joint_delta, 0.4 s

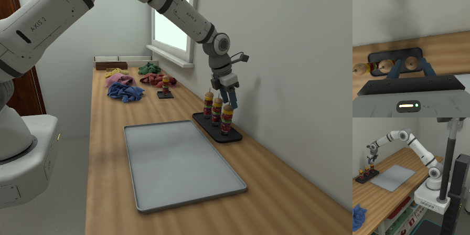R joints -5 43 79 -6 36 -168, 776 49 144, 37 -3 -93, -4 -100 1, 54. Torso joints 543. Base. Camera 334 -575 412, 31 85 -42, 94 -33 4

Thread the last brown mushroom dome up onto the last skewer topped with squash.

R493396569483588598500
